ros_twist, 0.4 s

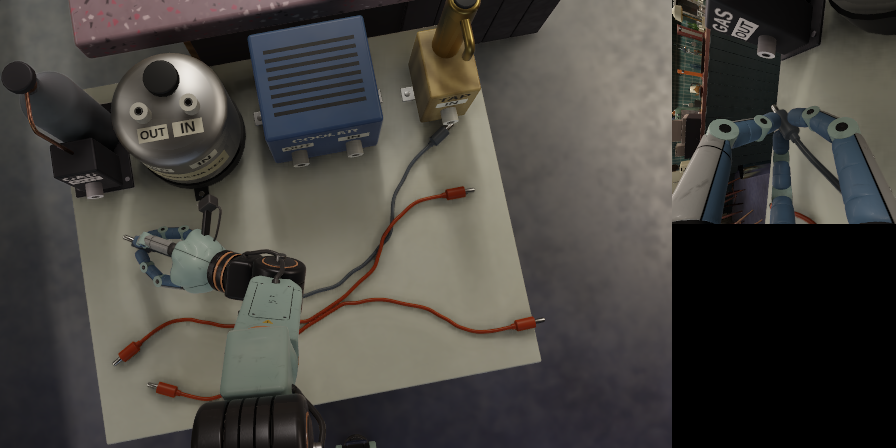R 564 158 58, 42 79 -45, -36 -32 -88, 12, tips 0 -12 145, 14 5 146, -14 4 146. Base. Camera 419 -118 1096, 12 -2 -99, -17 -99 0

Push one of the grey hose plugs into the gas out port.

twist: {linear: {x: -0.031, y: 0.051, z: 0.009}, angular: {x: 0.34, y: 0.37, z: -0.83}}
gripper: {position: 0.000}
thumb: {thumb_x: 0.000, thumb_y: 0.000, thumb_z: 0.000}
index: {index_x: 0.000, index_y: 0.000, index_z: 0.000}
middle: {middle_x: 0.000, middle_y: 0.000, middle_z: 0.000}
cmd_vel: {linear: {x: 0.000, y: 0.000}, angular: {z: 0.000}}
